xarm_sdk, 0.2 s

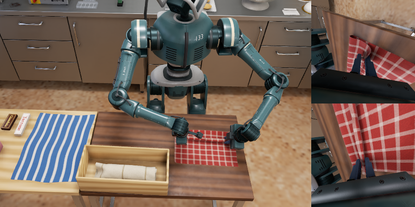R 374 -12 27, -42 18 -89, 89 -10 -44, 13. L 405 202 26, -46 -21 -86, 89 -11 -45, 13. Base. Camera 1246 -200 1171, -69 4 -72, 5 100 1
right.set_servo_cartesian([374.4, -11.9, 26.9, -153.8, -6.8, 80.6])
right.set_gripper_position(103)
left.set_servo_cartesian([404.6, 201.9, 26.0, -152.6, 13.8, 90.3])
left.set_gripper_position(104)
base.move(0.0, 0.0, 0.0)

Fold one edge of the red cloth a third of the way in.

right.set_servo_cartesian([377.7, -12.9, 26.5, -162.0, -6.9, 81.6])
right.set_gripper_position(162)
left.set_servo_cartesian([406.7, 202.4, 26.7, -161.0, 14.2, 88.2])
left.set_gripper_position(156)
base.move(0.2, 0.0, 0.0)
